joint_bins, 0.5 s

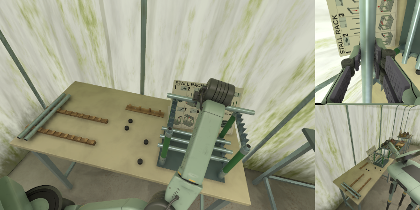R joints 54 107 -54 67 -79 88 82, 863 -111 340, 58 34 -74, -64 -37 -67, 21. Torso joints 569. Base. Camera 348 -272 781, 57 43 -70, 67 -74 9

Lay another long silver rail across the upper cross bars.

130 125 126 133 127 126 129 0 128 128 128 128
